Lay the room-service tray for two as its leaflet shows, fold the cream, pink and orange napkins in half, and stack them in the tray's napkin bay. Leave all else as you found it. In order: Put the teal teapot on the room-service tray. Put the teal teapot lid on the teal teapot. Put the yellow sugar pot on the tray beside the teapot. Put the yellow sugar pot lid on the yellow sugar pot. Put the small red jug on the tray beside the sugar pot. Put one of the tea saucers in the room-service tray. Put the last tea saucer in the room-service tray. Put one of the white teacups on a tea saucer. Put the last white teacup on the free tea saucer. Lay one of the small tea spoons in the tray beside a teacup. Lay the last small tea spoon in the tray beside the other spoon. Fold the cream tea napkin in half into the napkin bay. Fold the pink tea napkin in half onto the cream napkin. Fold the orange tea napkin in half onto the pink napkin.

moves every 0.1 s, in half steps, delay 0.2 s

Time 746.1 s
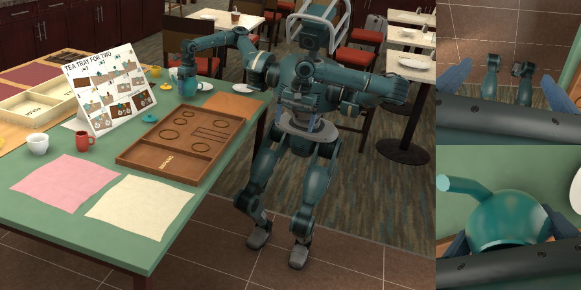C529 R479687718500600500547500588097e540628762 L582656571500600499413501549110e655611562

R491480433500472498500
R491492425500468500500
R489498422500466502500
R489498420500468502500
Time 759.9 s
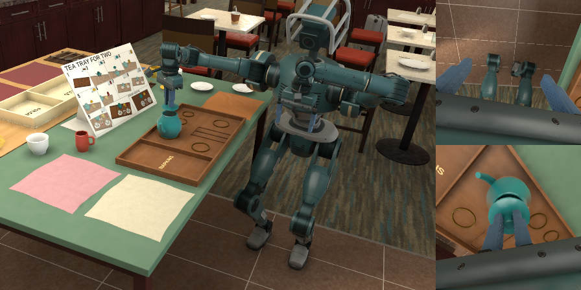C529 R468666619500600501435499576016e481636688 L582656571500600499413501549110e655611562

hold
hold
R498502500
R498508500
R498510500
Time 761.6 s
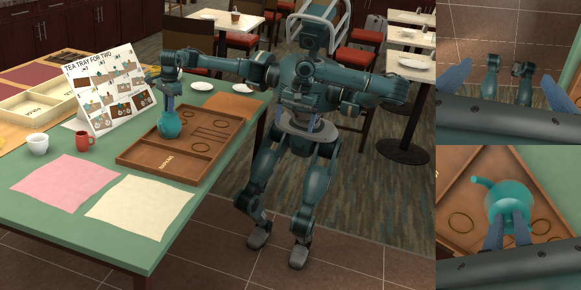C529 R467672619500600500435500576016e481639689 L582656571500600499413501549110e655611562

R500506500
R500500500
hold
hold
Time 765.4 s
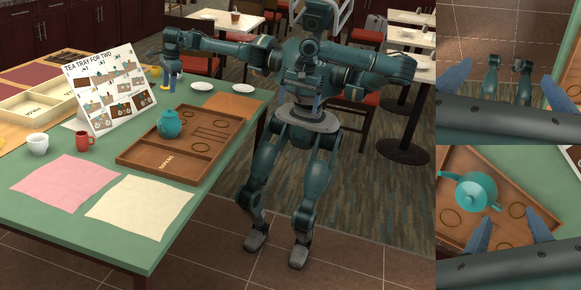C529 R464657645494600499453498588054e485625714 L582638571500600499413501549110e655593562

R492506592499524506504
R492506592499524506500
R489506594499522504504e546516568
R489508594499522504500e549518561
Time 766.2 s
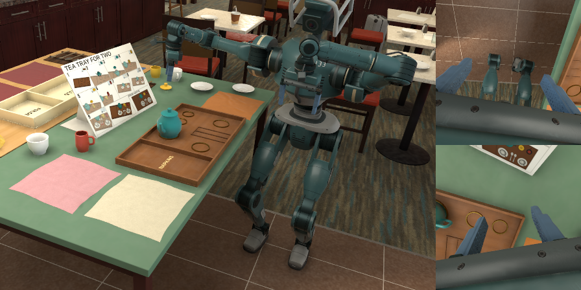C529 R460660683487599500486498599070e502630742 L582638571500600499413501549110e655594562

R488508593499522506504e564478545
R486508593499522506500
R486510593499524506500
R484512591501524506500
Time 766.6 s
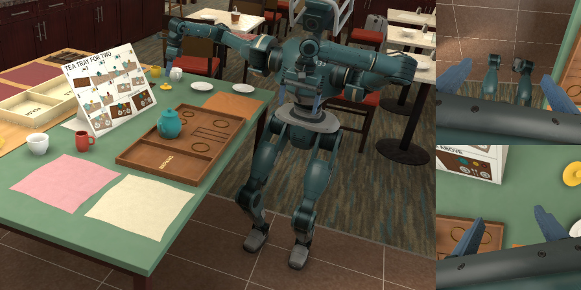C529 R457661703483599501503499600079e516626754 L582638571500600499413501549110e655593562

R482514592503524507500
R478516591504526509500e532508514
R476516591504526509503
R476518591505524507500
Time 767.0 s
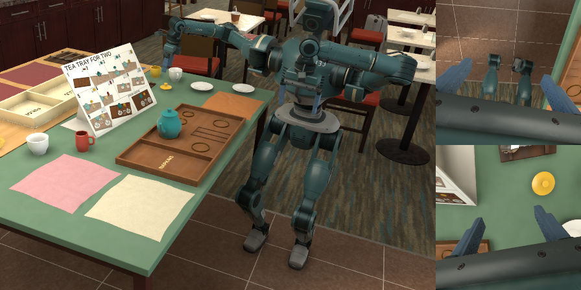C529 R453664726478597507524499597079e528626760 L582638571500600499413501549110e655593562

R476518591505524507500
R474518591505524507500e509508504
R472520588505524507500
R472520588504524509500
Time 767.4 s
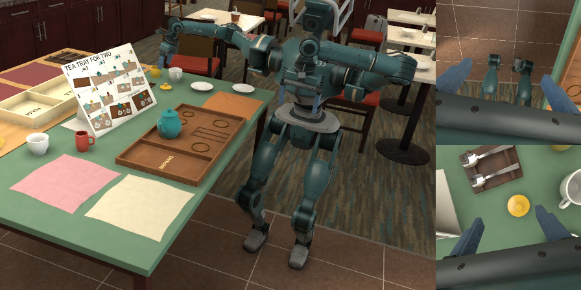C529 R447668746475596514542498591082e531627762 L582638571500600499413501549110e655593562

R472518588504524509503
R474518589505526507500
R472518588505524507500e485510495
R473518582504522509500e481512494
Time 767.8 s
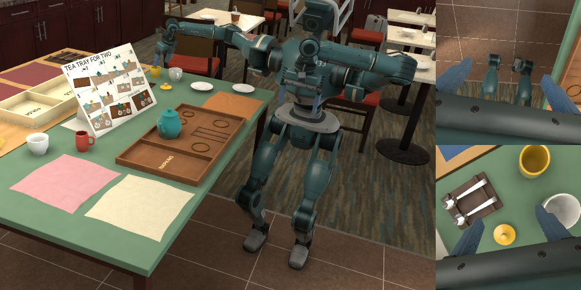C529 R441673766473594521558498581082e530627761 L582638571500600499413501549110e655593562

R477516573505520507500e481508492
R484510552503516505500e482506490
R489506533504510503500
R495502515502504502500
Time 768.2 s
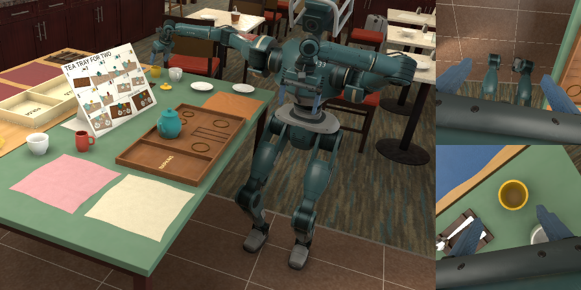C529 R436676782472592528570499572085e526630759 L582638571500600499413501549110e655594562

R499500506
hold
hold
R498506502
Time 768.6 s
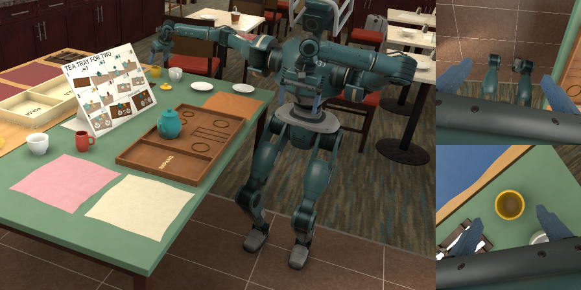C529 R435676784472591529571500570085e525630759 L582638571500600499413501549110e655593562

R497514505500500500497
R496524509
R493532513
R491538513
R489540514
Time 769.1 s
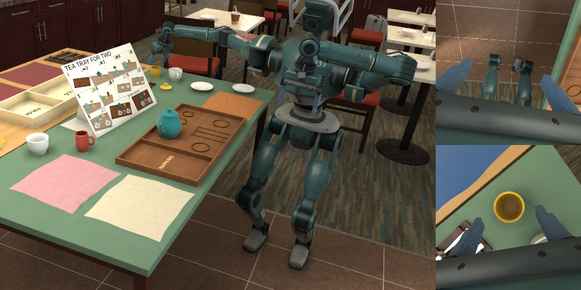C529 R434680786472591529571500570082e524631758 L582638571500600499413501549110e655594562

R489542516
R487542514500500500497
R487538512
R488534510
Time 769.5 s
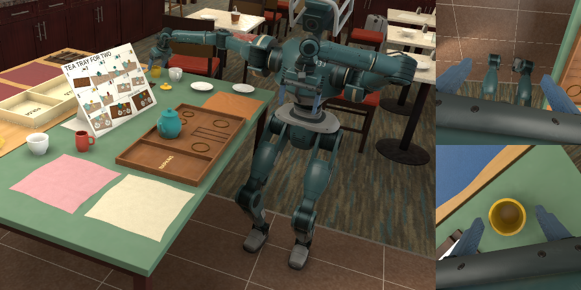C529 R432688789472591529571500570082e521633757 L582638571500600499413501549110e655594562

R492524509e488518489
R495516505
R498508502
hold
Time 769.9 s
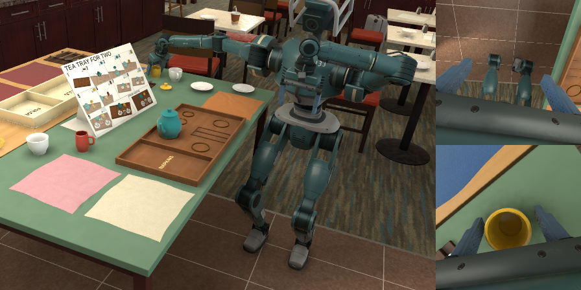C529 R430696791472591529571500570079e517637754 L582638571500600499413501549110e655593562

hold
R500500500500500500495
hold
R500500500500500500495
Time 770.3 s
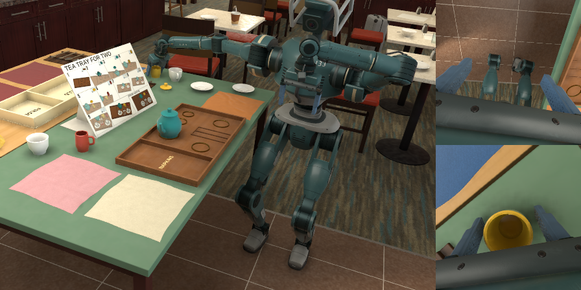C529 R429697791472591529571500570079e516638753 L582638571500600499413501549110e655593562

R500500500500500500495
R500500500500500500495
R500500500500500500495
R500500500500500500495
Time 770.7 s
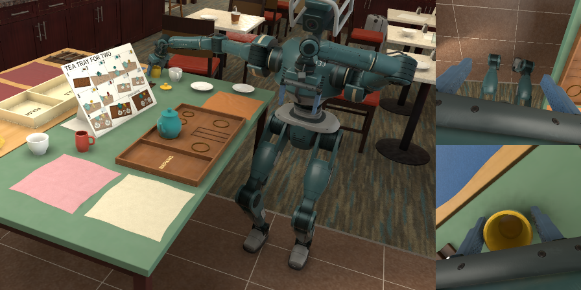C529 R429697791472591529571500570066e516638753 L582638571500600499413501549110e655593562

R500500500500500500495
R500500500500500500495
R500500500500500500495
hold
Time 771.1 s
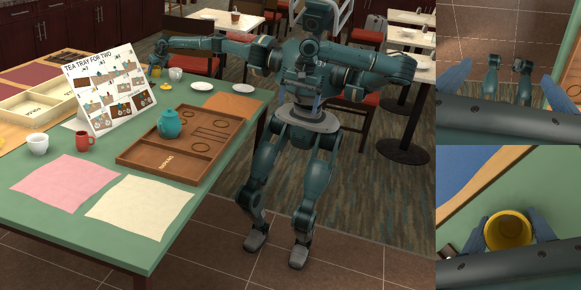C529 R429697791472591529571500570058e516638753 L582638571500600499413501549110e655593562

hold
R502500500500500500495
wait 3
R500492500
R500482500
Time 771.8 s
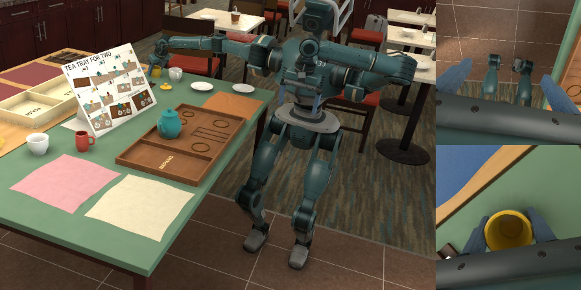C529 R430697791472591529571500570057e517638754 L582638571500600499413501549110e655593562

R502468498
R503454496
R504440493
R507432487
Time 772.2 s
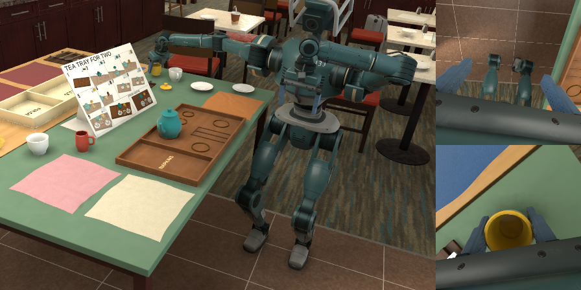C529 R430692791472591529571500570057e517636754 L582638571500600499413501549110e655593562

R516434473500494500500e531480516
R523444456500488500500
R529464438500480500500
R533482427500472500500
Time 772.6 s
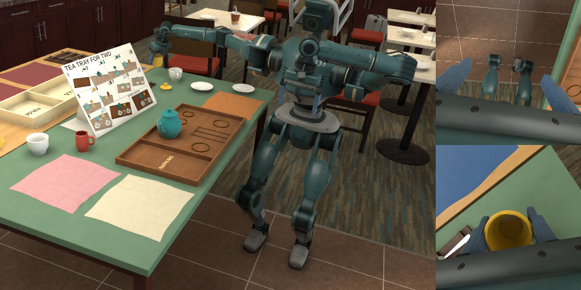C529 R432677786471591528569500573057e521630757 L582638571500600499413501549110e655593562

R536492422498470500500e551504520
R538500420498472500500e546510515
R539502418500472500500e544510513
R537502418498472500500
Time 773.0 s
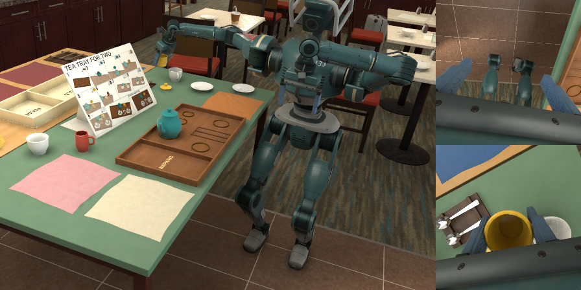C529 R440674770465591522553500585057e532629762 L582638571500600500413501549110e655594562

R537502418498472498500
R536502420498472498500
R536502420498472500500e525510505
R539502418500472500500e524510505
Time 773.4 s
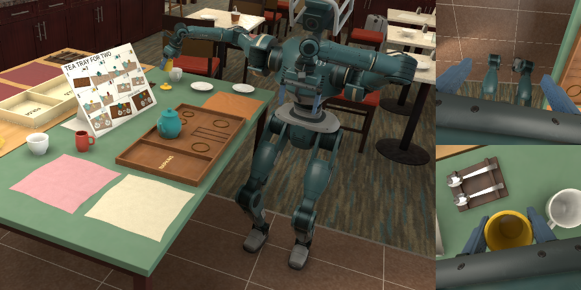C529 R449673750461591514532499595057e542630765 L582638571500600499413501549110e655593562

R539500418500472500500e518504504
R536500420498472500500e514502503
R534500419498472500500e502504498
R533500417500472500500e498502500
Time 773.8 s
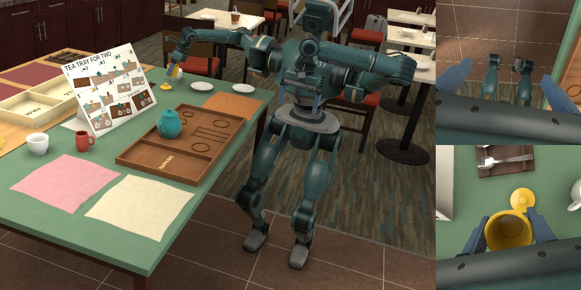C529 R457674735459591506514499599057e546631765 L582638571500600500413501549110e655594562

R531502414500472500500e488500498
R525504413500470498500e478502498
R520502412498468498500e467504493
R516504411498468500500
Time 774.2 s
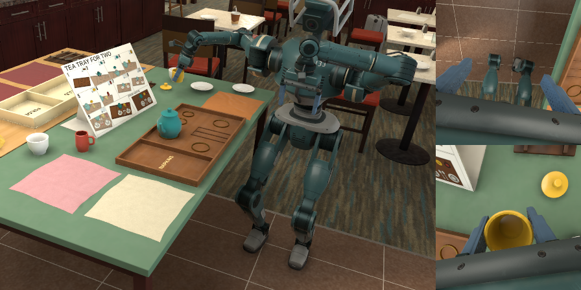C529 R465674714459591496489499599057e544631765 L582638571500600499413501549110e655594562

R514504411500468500500
R512504411500468500500
R509502412500468500500e441502480
R511504413500468500500e441504478
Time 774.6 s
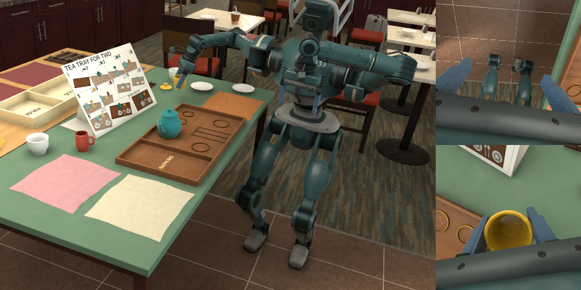C529 R468675697461591488468499595057e537631763 L582638571500600499413501549110e655593562

R512504411500468500500e434498471
R512504411498468500500e435494467
R514504411498470500500e434502460
R511502413500470502500
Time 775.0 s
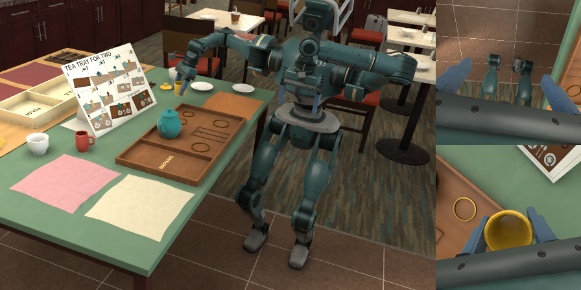C529 R471676677466592479446499584057e523630758 L582638571500600499413501549110e655593562

R512506417500468500500
R511512423500468500500
R507524434500476500500
R504534448500484500500
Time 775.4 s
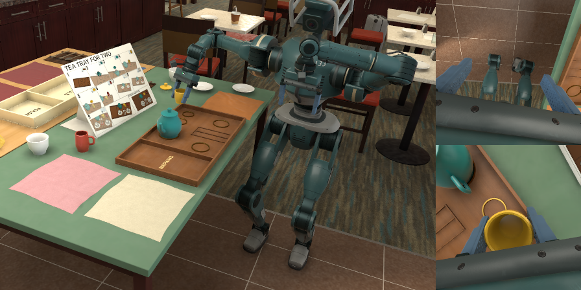C529 R474678659472592471428500569057e509630749 L582638571500600499413501549110e655593562

R502542470
R500542488
R500534498
R498522500
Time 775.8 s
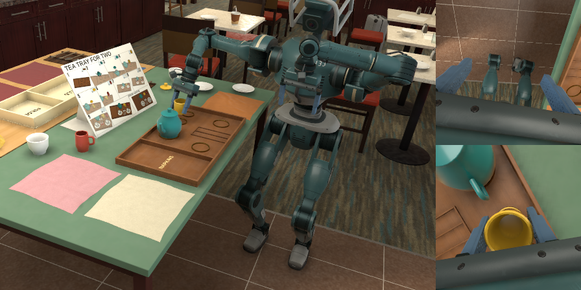C529 R475686649475592469421500562057e500629740 L582638571500600499413501549110e655593562

R498510500
R500502500
hold
hold
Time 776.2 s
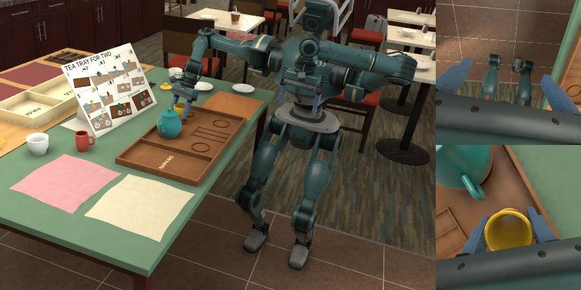C529 R474690649475591468421500562057e499628739 L582638571500600499413501549110e655593562

R500502498
R502506498
R502508498
R502510498
R502510498
R502510500
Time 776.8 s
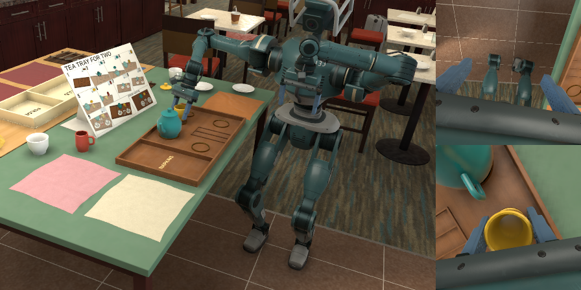C529 R475691648475591468421500562057e499628739 L582638571500600499413501549110e655593562

R500510502
R500508500
R500506500
R500506500
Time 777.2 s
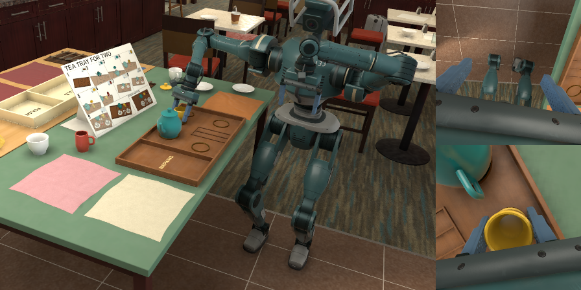C529 R475694648475591468421500562057e499628739 L582638571500600499413501549110e655593562

R500506500
R500506500
R500506500
R500500500
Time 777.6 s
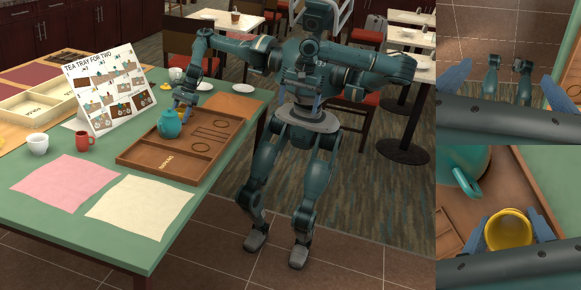C529 R475695648475591468421500562057e498628738 L582638571500600499413501549110e655593562

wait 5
R500500500500500500521
hold
hold
hold
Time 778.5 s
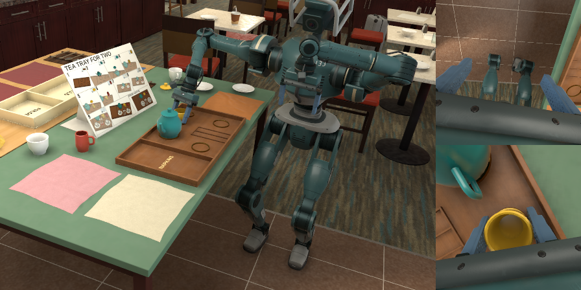C529 R475695648475591468421500562062e498628738 L582638571500600499413501549110e655593562

hold
hold
R503488505
R508474510
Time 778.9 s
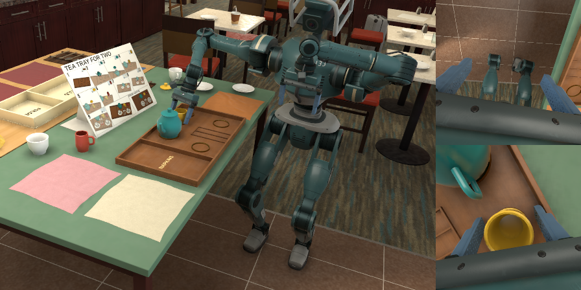C529 R475695648475591468421500562078e498628738 L582638571500600499413501549110e655593562

R513456515
R516440522
R513436535500504500500
R511442549500508498496
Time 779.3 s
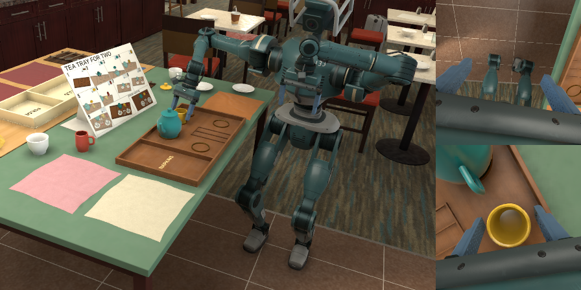C529 R476690650475591468421500562078e501628741 L582638571500600499413501549110e655593562

R503460558501518494500e544506537
R493476564504526491495e538508534
R488488569504530491497
R486494573504532491496
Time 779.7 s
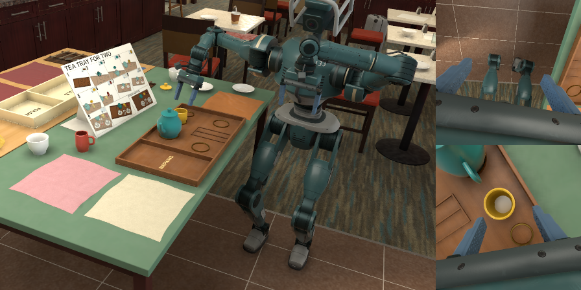C529 R478677662474592472428501569072e512628751 L582638571500600499413501549110e655593562

R485496576506532491500
R485496576506532491497
R487496575504532491500e539502520
R487496577504532491497e539506518
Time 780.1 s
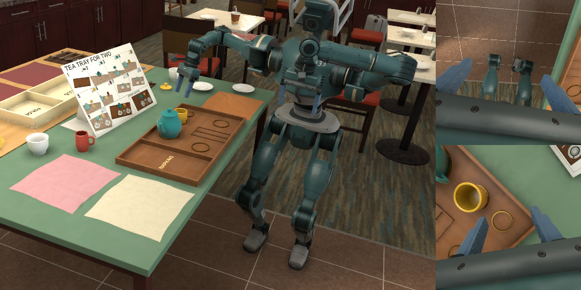C529 R475675678475595481447503584065e522627757 L582638571500600499413501549110e655593562

R487496575506532491500
R485496575506532491496
R485496575504532491500
R487496575504532493497
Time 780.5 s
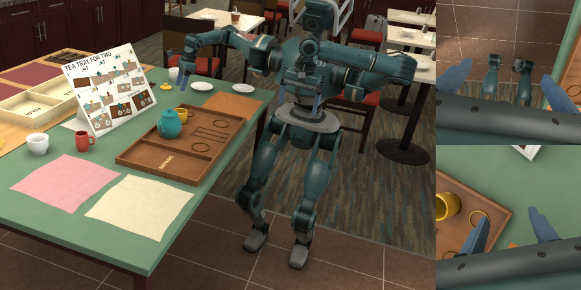C529 R472675693478597489466503594062e528627760 L582638571500600499413501549110e655593562

R485498575505532493500e519494506
R482500572506532491500e511496504
R476504571502532490500e502500500
R471510572500532490495
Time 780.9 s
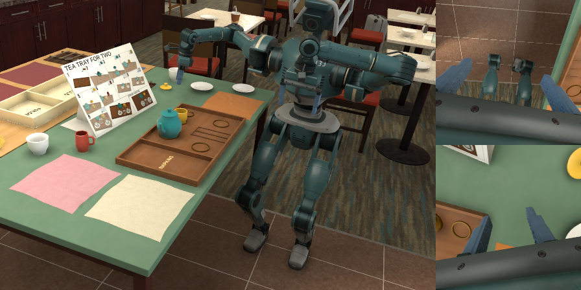C529 R469674709482598497490501600055e533626762 L582638571500600499413501549110e655594562

R468514571500532492500
R464516568498530491497
R462516566498530491500
R463518564498532491500e475504491
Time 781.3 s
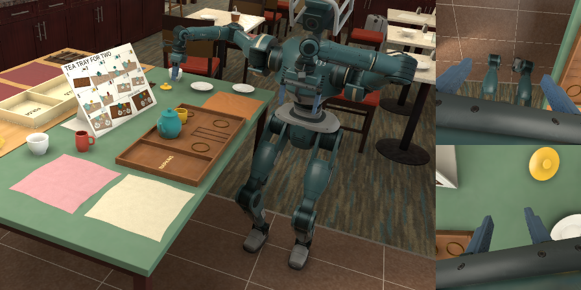C529 R463676725489599501515501599050e533625762 L582638571500600499413501549110e655593562

R464516560500530492500e470504488
R469512555500526492497e470502488
R478508540499518496500e479504492
R487506526500512498500
